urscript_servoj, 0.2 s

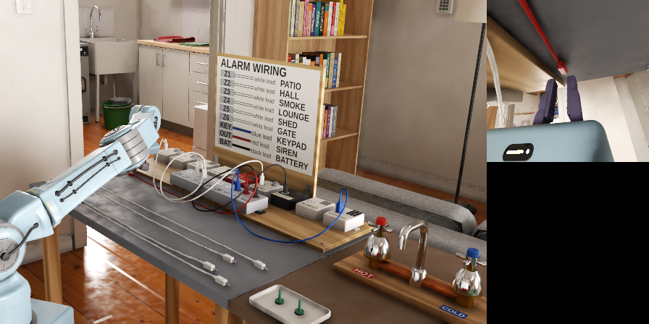R joints 20 72 68 47 -65 74 -59, 805 72 821, 28 41 -87, -83 55 -1, 17. Torso joints 357. Base. Camera -759 -726 1344, 93 25 -28, 27 -96 4
servoj([0.3519, 1.2484, 1.1890, 0.8214, -1.1330, 1.2931, -1.0310])
rq_move(195)
set_torso([0.357])
set_base([0.000, 0.000, 0.0000])

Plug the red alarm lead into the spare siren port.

servoj([0.3472, 1.2735, 1.1806, 0.8257, -1.1298, 1.2638, -1.0306])
set_base([0.000, 0.000, -0.0002])
